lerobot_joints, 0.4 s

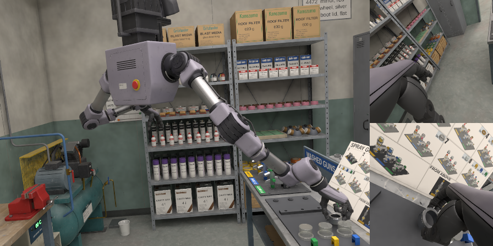R joints -20 44 57 12 -23 70, 237 -732 41, 0 0 -100, 50 -86 0, 37, tips 14 20 124, 23 72 125, 5 73 125, -11 40 61, -27 38 55. L joints -15 48 137 28 -76 34, 401 362 323, 0 0 -100, -100 0 0, 96, tips 15 12 123, 26 -105 124, 5 -106 125, -16 -106 122, -40 -102 103. Torso joints 694. Base. Camera -932 -1012 583, 76 64 -13, 64 -77 -8
{"right_j1.pos": -19.5, "right_j2.pos": 44.1, "right_j3.pos": 56.6, "right_j4.pos": 11.6, "right_j5.pos": -23.2, "right_j6.pos": 70.0, "right_grip.pos": 39, "right_thumb_x.pos": 14.2, "right_thumb_y.pos": 20.2, "right_thumb_z.pos": 124.1, "right_index_x.pos": 22.8, "right_index_y.pos": 72.4, "right_index_z.pos": 125.4, "right_middle_x.pos": 5.0, "right_middle_y.pos": 72.8, "right_middle_z.pos": 125.0, "right_ring_x.pos": -11.4, "right_ring_y.pos": 40.4, "right_ring_z.pos": 61.2, "right_little_x.pos": -27.1, "right_little_y.pos": 37.6, "right_little_z.pos": 55.3, "left_j1.pos": -15.4, "left_j2.pos": 47.7, "left_j3.pos": 137.2, "left_j4.pos": 27.7, "left_j5.pos": -76.2, "left_j6.pos": 33.9, "left_grip.pos": 100, "left_thumb_x.pos": 15.0, "left_thumb_y.pos": 12.0, "left_thumb_z.pos": 123.1, "left_index_x.pos": 25.9, "left_index_y.pos": -105.4, "left_index_z.pos": 124.4, "left_middle_x.pos": 5.0, "left_middle_y.pos": -106.2, "left_middle_z.pos": 125.3, "left_ring_x.pos": -16.1, "left_ring_y.pos": -106.3, "left_ring_z.pos": 121.7, "left_little_x.pos": -39.7, "left_little_y.pos": -102.0, "left_little_z.pos": 103.2, "t1.pos": 694.0, "forward.pos": 0.0, "left.pos": 0.0, "turn_left.pos": 0.0}

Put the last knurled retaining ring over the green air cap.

{"right_j1.pos": -28.7, "right_j2.pos": 49.0, "right_j3.pos": 72.5, "right_j4.pos": 10.3, "right_j5.pos": -27.2, "right_j6.pos": 73.5, "right_grip.pos": 24, "right_thumb_x.pos": 17.0, "right_thumb_y.pos": 47.5, "right_thumb_z.pos": 116.4, "right_index_x.pos": 21.8, "right_index_y.pos": 56.8, "right_index_z.pos": 121.4, "right_middle_x.pos": 5.0, "right_middle_y.pos": 58.0, "right_middle_z.pos": 120.1, "right_ring_x.pos": -11.5, "right_ring_y.pos": 41.4, "right_ring_z.pos": 57.6, "right_little_x.pos": -27.1, "right_little_y.pos": 38.6, "right_little_z.pos": 53.3, "left_j1.pos": -15.4, "left_j2.pos": 47.7, "left_j3.pos": 137.2, "left_j4.pos": 27.7, "left_j5.pos": -76.3, "left_j6.pos": 33.9, "left_grip.pos": 100, "left_thumb_x.pos": 15.0, "left_thumb_y.pos": 12.0, "left_thumb_z.pos": 123.1, "left_index_x.pos": 25.9, "left_index_y.pos": -105.4, "left_index_z.pos": 124.4, "left_middle_x.pos": 5.0, "left_middle_y.pos": -106.2, "left_middle_z.pos": 125.3, "left_ring_x.pos": -16.1, "left_ring_y.pos": -106.3, "left_ring_z.pos": 121.7, "left_little_x.pos": -39.7, "left_little_y.pos": -102.0, "left_little_z.pos": 103.2, "t1.pos": 694.0, "forward.pos": 0.1, "left.pos": 0.1, "turn_left.pos": 0.0}
